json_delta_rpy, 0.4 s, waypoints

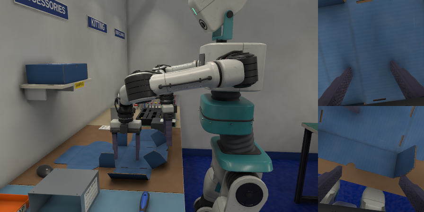R 279 -46 79, -4 -1 -100, 14 -99 0, 128. L 458 34 15, 0 0 -100, -100 0 0, 85. Base. Camera 244 946 449, 8 -97 -21, -100 -8 1

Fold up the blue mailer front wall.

{"right": {"position": {"x": 48.6, "y": -1.2, "z": 7.7}, "rotation": {"roll": 0.3, "pitch": -1.1, "yaw": 1.1}}, "left": {"position": {"x": -1.0, "y": 0.2, "z": -11.9}, "rotation": {"roll": 0.0, "pitch": 0.1, "yaw": 0.1}, "grip": 0.68}, "base": {"forward": 0.1, "left": 0.0, "turn_left": 0.0}}
